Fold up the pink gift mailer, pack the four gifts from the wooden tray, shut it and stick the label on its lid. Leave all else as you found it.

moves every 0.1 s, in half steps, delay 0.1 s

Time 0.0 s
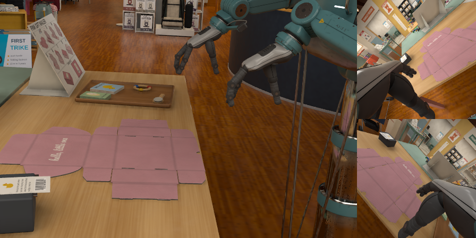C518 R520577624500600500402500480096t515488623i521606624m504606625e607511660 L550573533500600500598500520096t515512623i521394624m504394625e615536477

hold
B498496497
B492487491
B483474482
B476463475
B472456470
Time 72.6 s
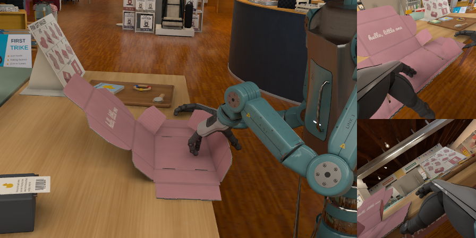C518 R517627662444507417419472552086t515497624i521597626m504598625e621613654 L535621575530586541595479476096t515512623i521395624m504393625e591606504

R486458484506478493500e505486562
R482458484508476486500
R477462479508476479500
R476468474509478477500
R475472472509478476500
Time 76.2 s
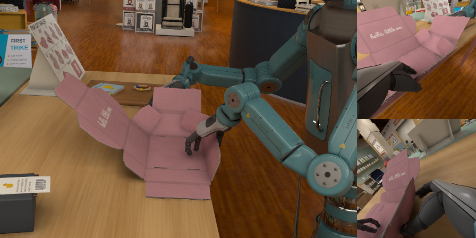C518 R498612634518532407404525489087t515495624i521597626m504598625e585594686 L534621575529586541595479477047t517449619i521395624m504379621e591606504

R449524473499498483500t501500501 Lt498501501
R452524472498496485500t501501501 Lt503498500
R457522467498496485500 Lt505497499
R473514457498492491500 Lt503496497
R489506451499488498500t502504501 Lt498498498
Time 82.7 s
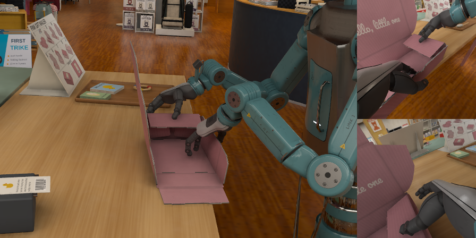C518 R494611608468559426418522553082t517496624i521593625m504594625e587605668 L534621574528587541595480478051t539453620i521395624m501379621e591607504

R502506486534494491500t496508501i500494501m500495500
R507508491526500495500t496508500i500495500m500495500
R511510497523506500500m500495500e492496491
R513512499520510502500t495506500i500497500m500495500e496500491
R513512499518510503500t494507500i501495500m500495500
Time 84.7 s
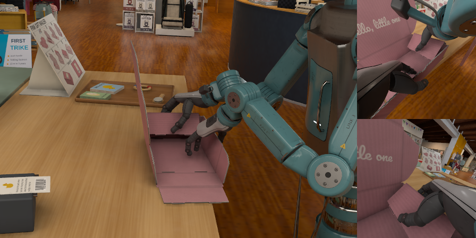C518 R501616606452586484442482579054t530509624i521583626m504572625e579604650 L534621575529587541595480477052t539453620i521395624m503378621e591606504

R497532512512514495500t489536493i499481497m500489497
R494532513t489536493i499482497
R494532515i500482497m500489497
R493532517m501488496
Rt490536492i500481496
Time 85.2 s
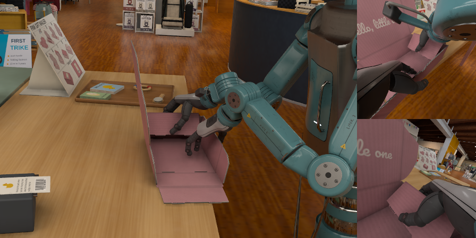C518 R501617606453587489447482583049t530511624i521579625m504571625e577604647 L534621575529586541595480477052t539453620i521395624m503377621e591606504

R493532517
hold
R495532517
hold
R494530519
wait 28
R488518520500494492500t495520499i500491499m500494499
R482504520491482487500t501500500i500499500m500499500
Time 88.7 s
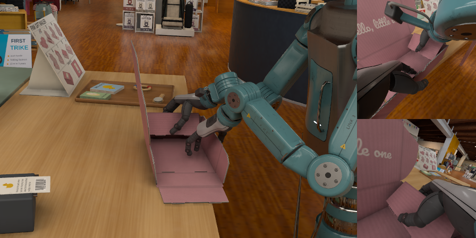C518 R501617606453587489447482583049t530509623i521577625m505569625e577604647 L534621574529586541595479477052t539453620i521395624m503377621e591606504

R479490517485476487500t499500500i500501500m500501500
R480478511484472491500t498501500i500503500m500504500
R484482506485474496500t498499500i500504500m500504500
R487492502484476498500t499498500i500504500m500504500
R489498501484476498500t493494500i500509500m500513500
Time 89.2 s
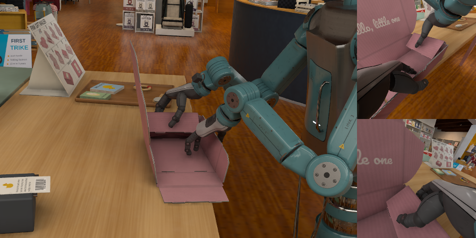C518 R498614608466588468429498570054t531506623i521579625m504571625e576603655 L534621575529586541595479477052t539453620i521395624m504377621e591607504

R489498501486476498500t490489500i500514500m500520500e504492537
R489498501485476500500t485490500i500513500e502490536
R487498502484478499500t486493500i500505500m500509500
R485504502477486500500t486498500
R481506501470494502500t488501500i500498500
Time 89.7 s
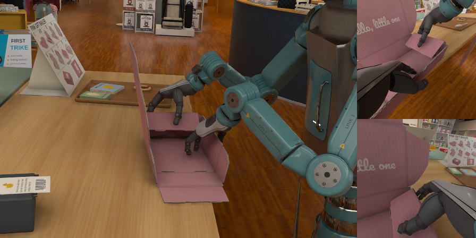C518 R495612607476583449415508553084t518494624i521594625m504592625e577601664 L534621575529586541595479476052t539453620i521395624m504377621e591606504

R479506500466498501500t491504500
R479508500466498501500t501507501
R480508496473490501500t505507501
R483510493479482500500t505506501
R485508494484478499500t503506501i500496501m500498500
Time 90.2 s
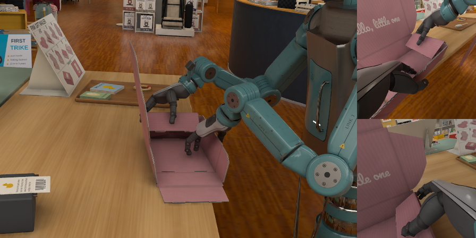C518 R490613606480565427412522543081t513496624i521593625m504592625e581602667 L534621575529586541595479476052t539453620i521395624m504377621e591606504

R488508492484478499500t501509501i500492501m500496500
R491506493484476498500t500510501i500491500m500496500
R496506493487474496500t499510501i500492500m500495500
R500506492488474497500t499510500i500493500m500494500
R502506494490476499500t499507500i500495500m500494500
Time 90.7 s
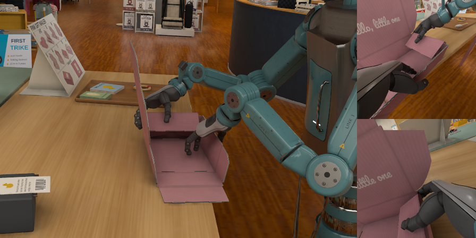C518 R488614604498553415406528520069t517504625i521585625m504590625e577598670 L534621575529586541595479477052t539453620i521395624m504377621e591606504

R507506498492484500500t498503500i500497500
R512504501t498501500m500496500
R516504502500496500500t498498500i500499500
R516504502500496500500t497497499
R516506501t497496499m500497500
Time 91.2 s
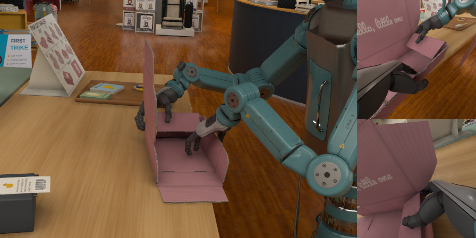C518 R491614603509548413404529506061t518509625i521583626m504588625e576597672 L534621575529586541595479476051t539453620i521395624m505378621e591606504

R516506501500496500500i500501500
R513506499t497497500
hold
hold
hold
Lt489487494
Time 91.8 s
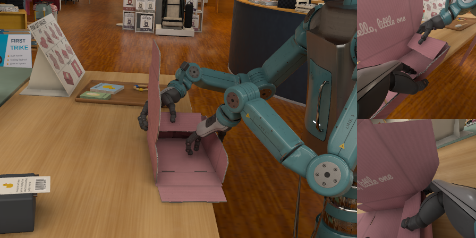C518 R493614604510548413404528504067t518505625i521585626m504590625e578597673 L534621575529586541595479476051t539453620i521395624m505380622e591606504

Lt484480489
Lt486482490
Rt498499500 Lt489482486
Lt492482485
Lt496484487
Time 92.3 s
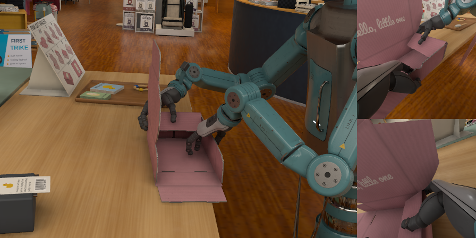C518 R493614604510548413404528504068t517504625i521585625m505590625e578597673 L535621575529586541595479476036t523437612i521395624m503378621e591606504

R503506497499500498500 Lt501489493
Lt498497498
Lt493507503
hold
Lt509506503
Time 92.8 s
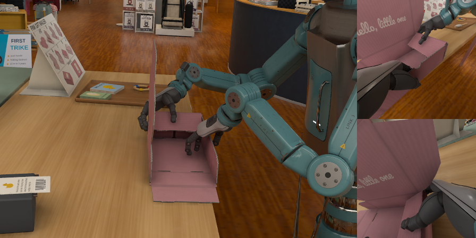C518 R493614604510548413404528504069t517504625i521585625m505590625e578598673 L534621575529586541595480477036t518437612i521395624m504377621e592606504

Lt508512506
Lt504513506
Lt504510504
Lt501506503
Lt500513504
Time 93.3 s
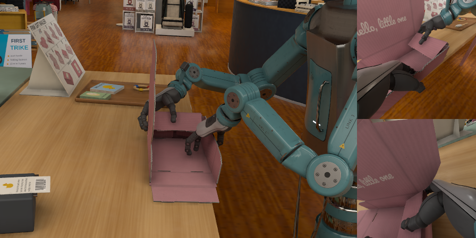C518 R493614604510548413404528504069t517504625i521585625m505590625e578597673 L534621575529586541595480477051t526453619i521395624m504378621e591606504

Lt499514504
Lt495520504
Lt490522502
Lt491520500
hold
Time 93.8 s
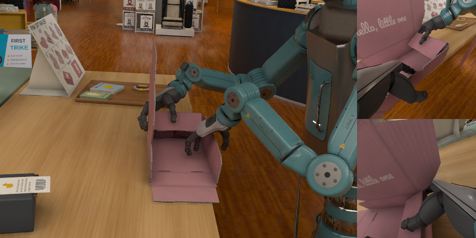C518 R493614604510548413404528504069t517504625i521585625m505590625e578597673 L534621575529586541595479477076t519478625i521395624m504378621e591606504

hold
Lt499502500
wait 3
R504510495 L505492504t500499500i500503501m499514504
R504514493 L504470507i500509501m500522504
L503452511i500513501m501524503
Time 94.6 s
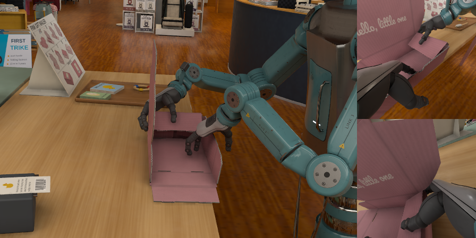C518 R493614603510548413404528504069t518503625i521585626m505589625e578598673 L535620575530586541595478477083t515486624i521395625m503381622e591606504

L501450513501498498500i500512500
L493460525505494510500i500510499m501512500
L485474539512488524500i500511500m500512500
L484482548515486529500i500505500m500512500
L484484548514486531500i500505500m500510500e524514519
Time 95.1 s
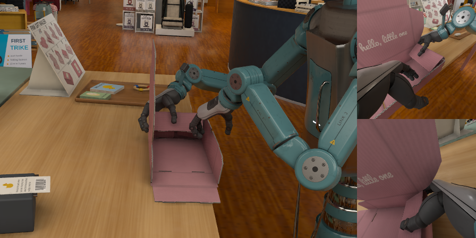C518 R493615603510548413404529504069t518502625i521584626m505588625e578598673 L533610581522586545597485481058t515486624i521415625m504411625e587606509

L484484549514484531500i500504500m500505500e516508509
L484490549515484529500t500498500i500502500m501500500e514508508
L485508552512484524500t501489499i500507500m500502500e509506511
L484522549507486519500t500497500i500502500m500501500e505506518
L477524535504490509500t500503500i500499500m500502500e490498512
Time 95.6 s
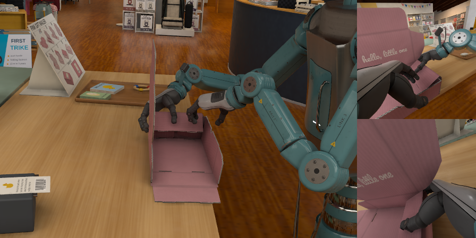C518 R493615603510548413404529504069t518502625i521584626m505588625e578598673 L528607595492582557599513495048t515483624i521421625m504419625e591608513

L474520519i500497500e475488499
L469514508501500498500e470486496
L470510502501502496500
R502506499500500500500 L480506498
L492504500
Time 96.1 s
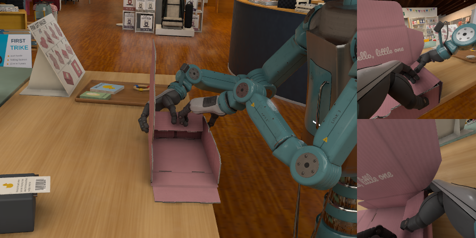C518 R493615603510548413404528504069t518502625i521584626m505588625e578598673 L521611600488581558599516499052t516488624i521421625m504422625e586606514

Lt499495500m499498501
Lt499494500
R502504501499500498500m499497500 Lt499493500m499497501
R501500504498496487500t497499500i500503500m499501500 Li500502500m500500501
R499496510497492474500t497495500i500510500m499506500 Lt500489500i500506500m500502500
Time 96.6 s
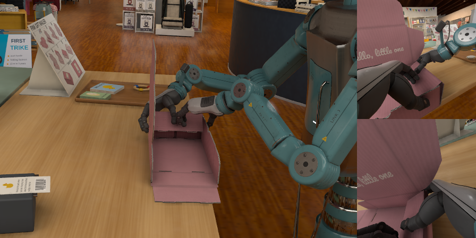C518 R493615603510548413404528504069t518503625i521584626m505588625e578598673 L520611600488581558599516498054t516490624i521421625m504422625e585606514

R498494514494488469500t498492500i500514500m500509500 Lt500484498i500509499m500504499
R498490516494488469500m500507500 Lt500488499i500506499
R500492515494486477500m499504500 Lm500504500
R500494515494484486500 Lt499496499i500499500m500502500
R502496515492482491500m498497500 Lt499498500i500498501m500500501
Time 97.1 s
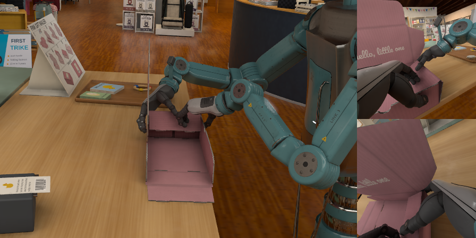C518 R493612607529539413413549493091t515495625i521599626m506603625e570592672 L520612600488581558599515498041t516483624i521429625m504425624e585606514

R499496516491480493500m498495501 Lt499499500i500497501
R498500514492476498500m498493501 Lt499499500
R497504512493472502500m499492501 Lt499499500i500498500m500499500
R495504509493472504500m499491501
R495504509492472506500m500491501
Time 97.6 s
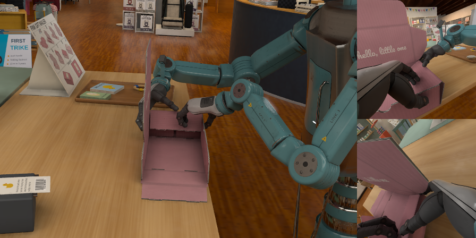C518 R493612611548531418419551471092t515495625i521599625m503604625e562586668 L520612600488581558599515498045t516486624i521426625m504426625e585606514

R501506504495480517500m500491500 Lt499498500i500499500m500499500
R508508502501488527500
R510508501501492532500i500499500m501496500
R509510498499496531500t499507502i500496501m501498501
R510510495500508521500m501499501
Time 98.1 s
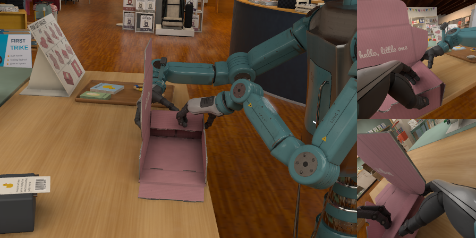C518 R494613613555536425417537458091t516493625i521599626m503600625e559584666 L520612600488581558599515498048t516487625i521424625m504425625e585606514

R511506491499520510500t500507501i500495501m501498500 L498502499499500498500
R512504487497526503500e553538526 L498508506498502487500t499497500
R512504487497526503500 L499514512499506475500
R510504488498516501500 L498516516501506469500
Rt501504500i500497500m500498500 L497514518500506471500
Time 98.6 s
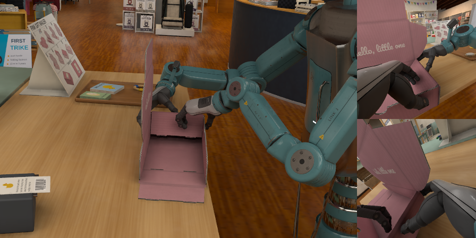C518 R495614611537542417408524471085t514497625i521597626m504598625e570593672 L520613601497582557600506497048t514488625i521424625m504425625e582605516

L497514518499504475500
R502504492502502501500i500497500 L497512518500502477500
L497510518501500484500
Rt502503500 L498508516501498488500
Rt502502500i500498500 L500506515500498492500
